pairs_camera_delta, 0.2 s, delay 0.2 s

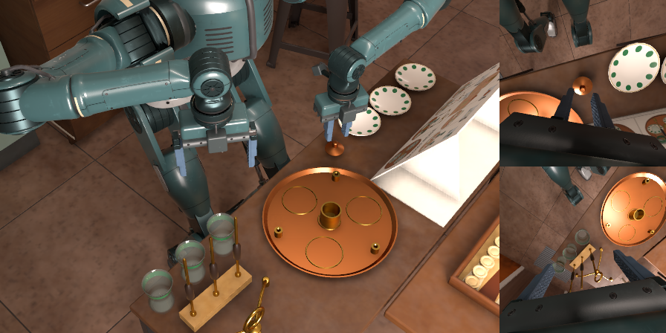R -58 -6 1096, 1 65 76, 99 -13 10, 110. L 201 -78 1441, 1 64 77, 94 -27 21, 32. Base. Camera 1119, -1 -64 -77

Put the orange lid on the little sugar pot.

R: position x=+0 y=+0 z=+0 | L: position x=+0 y=+6 z=+8 rotation rx=+0.2 ry=+0.0 rz=+0.0 grip=-7 | base forward=+0 left=+0 turn_left=+0.0
